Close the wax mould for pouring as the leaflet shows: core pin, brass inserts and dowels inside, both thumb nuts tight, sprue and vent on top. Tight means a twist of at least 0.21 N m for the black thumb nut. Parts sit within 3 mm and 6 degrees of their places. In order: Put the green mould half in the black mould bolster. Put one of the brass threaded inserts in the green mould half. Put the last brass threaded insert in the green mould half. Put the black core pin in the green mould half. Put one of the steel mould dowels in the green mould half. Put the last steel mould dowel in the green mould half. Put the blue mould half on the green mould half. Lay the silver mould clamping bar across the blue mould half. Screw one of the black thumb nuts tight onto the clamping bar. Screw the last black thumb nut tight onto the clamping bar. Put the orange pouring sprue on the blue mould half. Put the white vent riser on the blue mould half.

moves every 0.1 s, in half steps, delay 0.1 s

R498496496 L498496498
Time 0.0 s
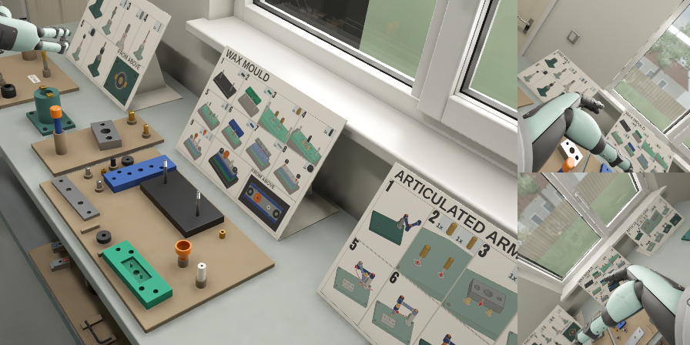C536 R425583444491518598592540501081t513490603i518589604m503590605e443567339 L381630528597505477477496403080t513510603i518411604m503411605e291671472

L500496496
L510494495496504500500
R498498498 L529492490492510497500e518506529
L547490485486518497500e535512545
L566488479482524499500e546510561
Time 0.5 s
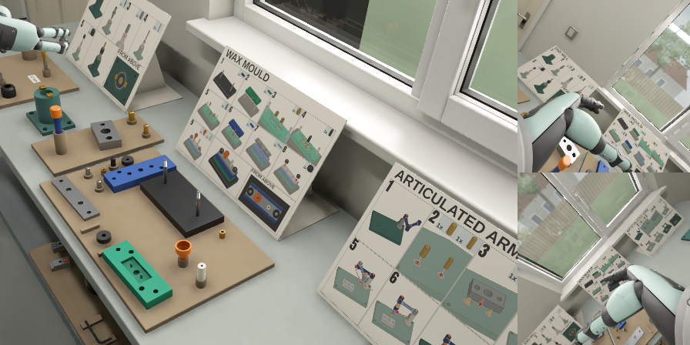C536 R425583444491518598592540501081t513490603i518589604m503590605e443567339 L384630527596503473473494404080t513510603i518411604m503411605e292671475

L580486470478528502500e559508574
L591486458476532504500e575510578
L602492443473536506500e591510573
L614498424473542510500e606510566
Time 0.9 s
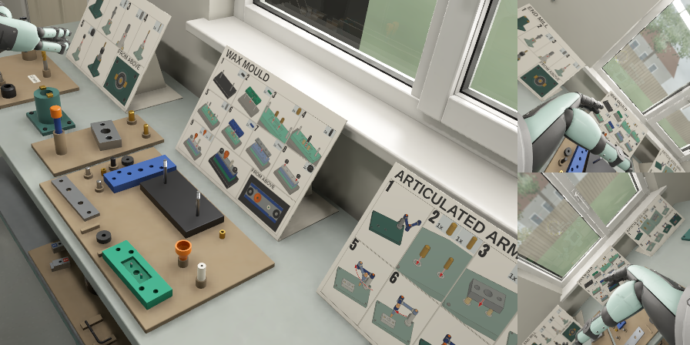C536 R425583445491518598592540501081t513490603i518589604m503590605e443567339 L401628520588498453454478414080t513510603i518411604m503411605e305673490

L619504400477548512500e620510557
L623508375481554517500e635506544
L619506348486558521500e648498535
L605502325496562524500e655484525
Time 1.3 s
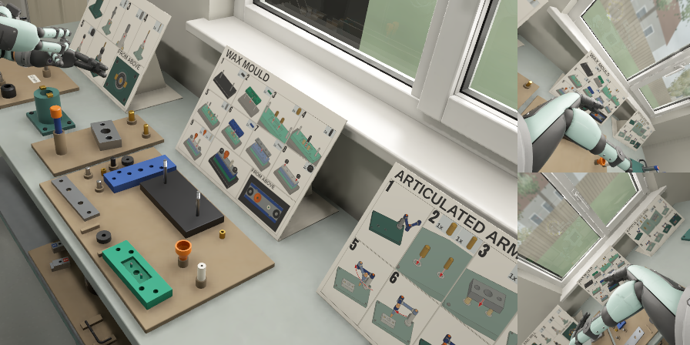C536 R425583444491518598592540501081t513490603i518589604m503590605e443567339 L427629499567494426431459441080t513510603i518411604m503411605e332676502

L586504310510562527500e657468519
L564506306522560528500e657450513
L542512313534556529500e652432505
L522522329548548528500e643416496
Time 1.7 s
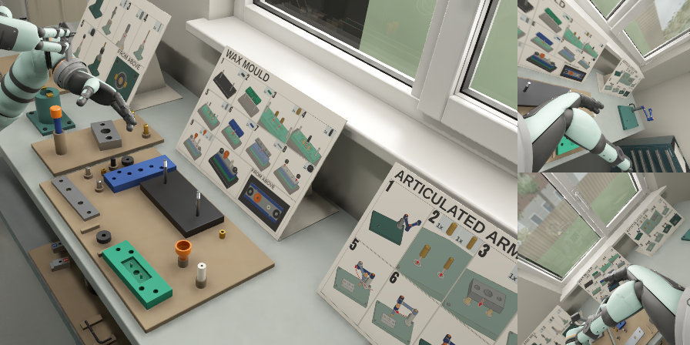C536 R425583444491518598592540501081t513490603i518589604m503590605e443566339 L446631458527507404420446474080t513510603i518411604m503411605e366670506

L507532352558540524500e631402489
L499542382565532519500e617394484
L496548415569524513500e602388479
L500546450572516507500e584386474
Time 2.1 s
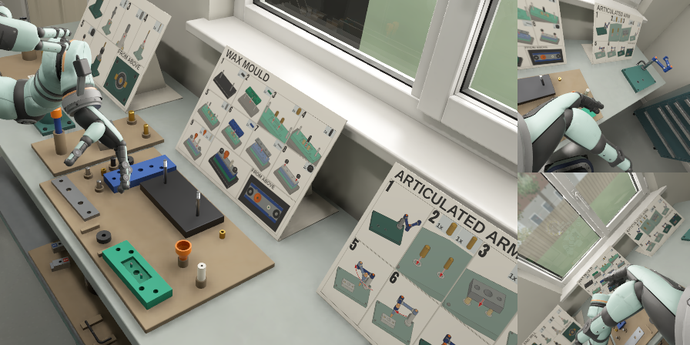C536 R425583444491518598592540501081t513490603i518589604m503590605e442566339 L448640426493547412423441475080t513510603i518411604m503411605e394650504

L505540480572508501500e568386471
L512532507570502497500e552390470
L518520525567496493500e540398471
L523508536559494490500e528408472
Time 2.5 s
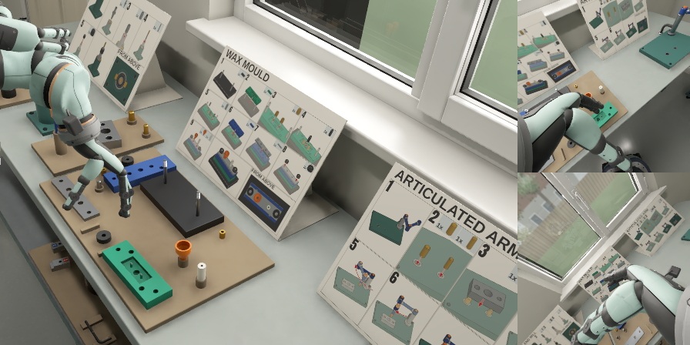C536 R425583444491518598592540501081t513490603i518589604m503590605e442566339 L450652423486588455422462450080t513510603i518411604m503410605e411620497

L523498542551494488500e518420475
L521490542543492487500e510432479
L519486537535492488500e505444482
L514484529527494492500
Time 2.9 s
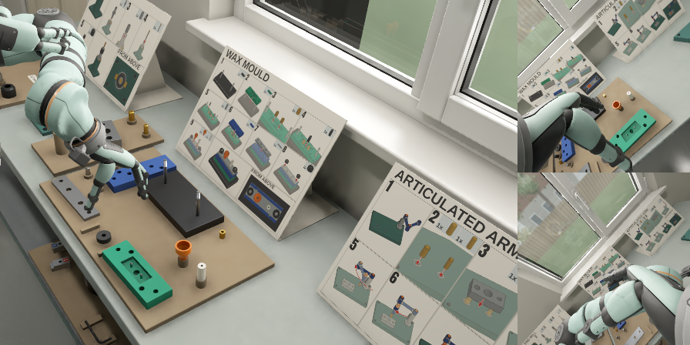C536 R425583444491518598592540501081t513490603i518589604m503590605e442566339 L456653432495599486423487437080t513510603i518411604m503410605e414607493

L509488519519496493500
L503494508
L500496502
hold
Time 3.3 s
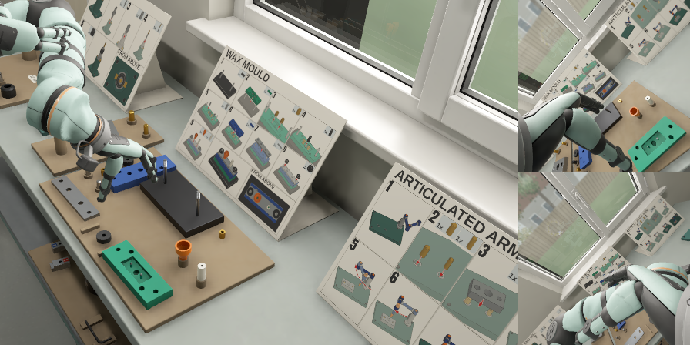C536 R425583444491518598592540501081t513490603i518589604m503590605e442566339 L458651437500600500425500434080t513510603i518411604m503410605e414601491

hold
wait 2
L496496500
L494494498
hold
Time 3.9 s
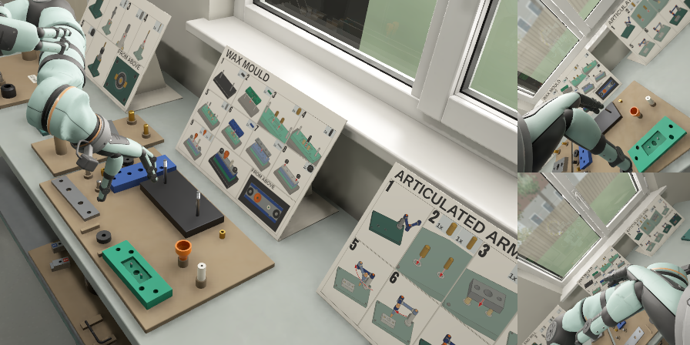C536 R425583444491518598592540501081t513490603i518589604m503590605e442566339 L458650437500600500425500434080t513510603i518411604m503410605e414601491

hold
L498498500
hold
Lt500498501i500501501m500501500
Lt500487503i500508502m500505500
Lt500498501i500502501m500501500
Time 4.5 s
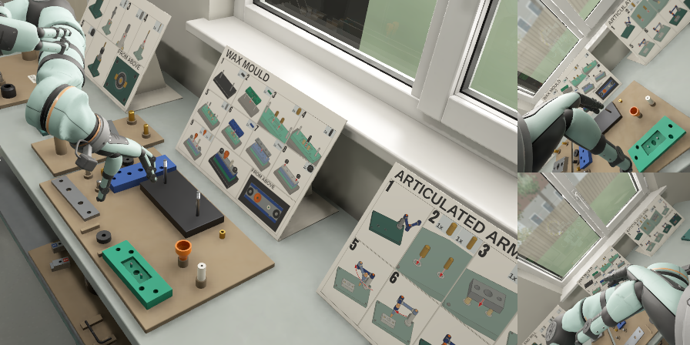C536 R425583444491518598592540501081t513490603i518589604m503590605e442566339 L458650437500600500425500434080t513509604i518412605m503411605e414600491

Lm500502500
L498506500
L498524498
L500546498
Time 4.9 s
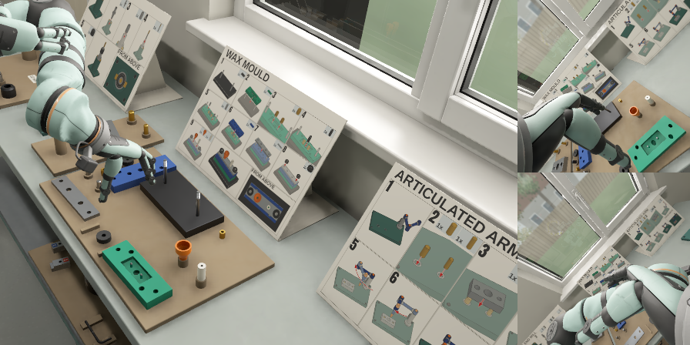C536 R425583444491518598592540501081t513490603i518589604m503590605e442566339 L458653437500600500425500434080t513507604i518414605m503414605e414602491

L502568498
L502584496
L500590496500500500500e505576492
L500590496e501580492
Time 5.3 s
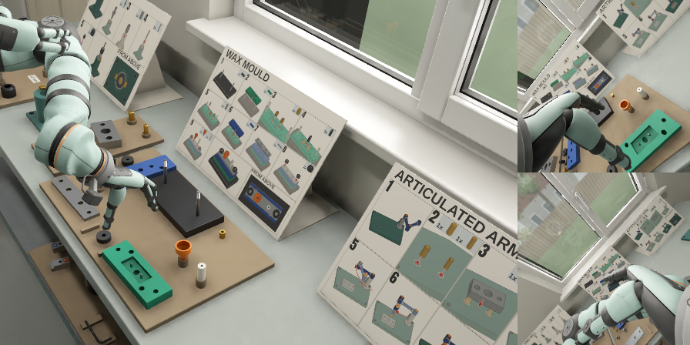C536 R425583444491518598592540501081t513490603i518589604m503590605e442566339 L459671436499600500425500434080t513508604i518414605m503414605e416615490

L500590496e497576492
L500586496e493570489
L500578498
L500560498
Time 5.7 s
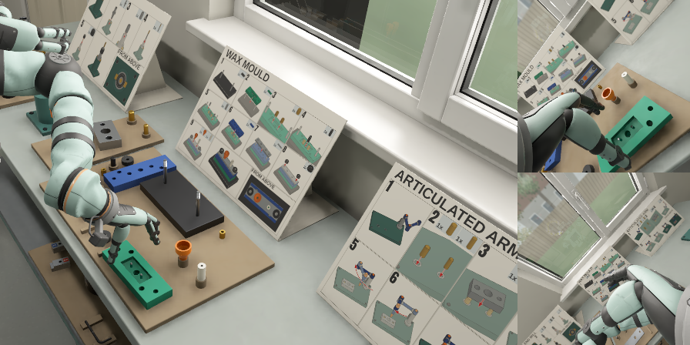C536 R425583444491518598592540501081t513490603i518589604m503590605e442566339 L460688436499600500425499434080t513508604i518414605m503414605e415627488

L500536498
L498516500
L498504500
L498498500500498500500
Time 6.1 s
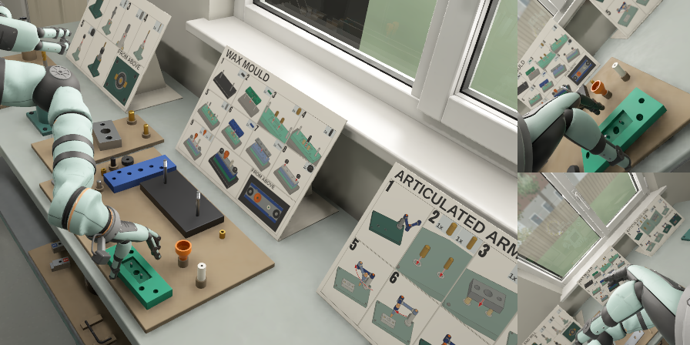C536 R425583444491518598592540501081t513490603i518589604m503590605e442566339 L460696435500600500425500434080t513508604i518414605m503414605e414634487

hold
L498496500500500500500
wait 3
L498502500t500494500i500503500m500505500
L500508500i500503500
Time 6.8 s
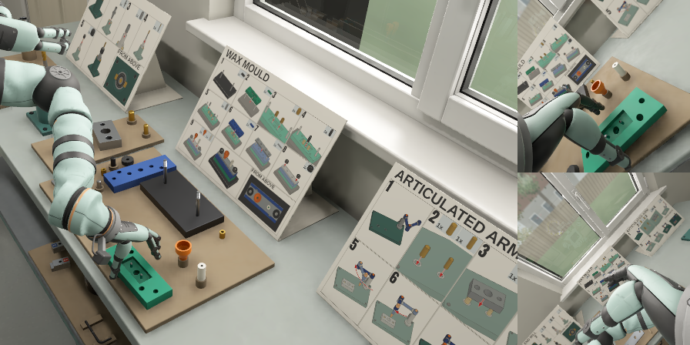C536 R425583444491518598592540501081t513490603i518589604m503590605e442566339 L460696436499600500426500433080t513508604i518414605m503414605e414634486

L500514500t500494500m500505500
L498518500t500495500i500499499m500505500
L498514500t500494500m500505500
L498510500t500494500i500497498m500505500
